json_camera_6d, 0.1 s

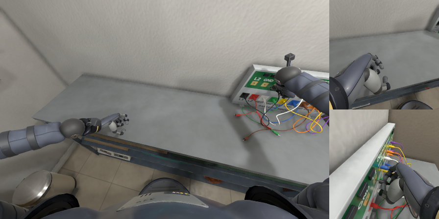R 626 -104 622, 14 12 98, 96 21 -16, 2, tips 18 34 106, 19 57 108, 7 45 62, -11 43 55, -22 42 50. L -194 94 572, 57 57 59, -14 78 -61, 13, tips 17 -27 107, 17 -67 107, 7 -44 74, -10 -40 66, -22 -39 60. Base. Head -2 52. Camera 597, 0 -62 -79
{"right": {"position": [0.626, -0.104, 0.622], "rotation": [0.231, -0.969, 0.089, 0.963, 0.214, -0.164], "gripper": 0.002, "thumb": [0.018, 0.034, 0.106], "index": [0.019, 0.057, 0.108], "middle": [0.007, 0.045, 0.062], "ring": [-0.011, 0.043, 0.055], "little": [-0.022, 0.042, 0.050]}, "left": {"position": [-0.194, 0.094, 0.572], "rotation": [0.810, -0.262, -0.524, -0.144, 0.778, -0.612], "gripper": 0.013, "thumb": [0.017, -0.027, 0.107], "index": [0.017, -0.067, 0.107], "middle": [0.007, -0.044, 0.074], "ring": [-0.010, -0.040, 0.066], "little": [-0.022, -0.039, 0.060]}, "base": [0.000, 0.000, 0.000], "head": [-0.033, 0.903]}

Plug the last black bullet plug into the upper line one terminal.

{"right": {"position": [0.626, -0.106, 0.623], "rotation": [0.230, -0.969, 0.088, 0.963, 0.214, -0.164], "gripper": 0.000, "thumb": [0.019, 0.048, 0.098], "index": [0.021, 0.042, 0.099], "middle": [0.007, 0.045, 0.062], "ring": [-0.011, 0.044, 0.055], "little": [-0.022, 0.042, 0.050]}, "left": {"position": [-0.194, 0.094, 0.572], "rotation": [0.810, -0.262, -0.524, -0.144, 0.778, -0.612], "gripper": 0.013, "thumb": [0.017, -0.027, 0.107], "index": [0.018, -0.067, 0.107], "middle": [0.007, -0.044, 0.074], "ring": [-0.010, -0.040, 0.066], "little": [-0.021, -0.039, 0.059]}, "base": [0.000, 0.000, 0.000], "head": [-0.033, 0.903]}
